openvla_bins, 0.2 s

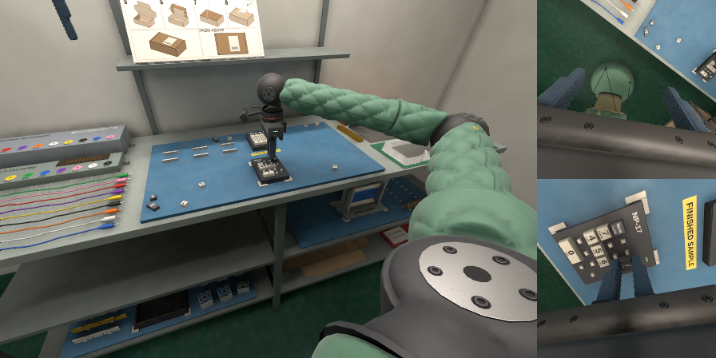R 10 -89 771, 0 80 60, -23 -59 78, 17. L -352 -205 315, 0 80 60, 77 -38 51, 110. Base. Camera 462, 0 -80 -60

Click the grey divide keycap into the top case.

115 130 127 127 117 121 28 128 128 128 128 128 128 255 128 128 128
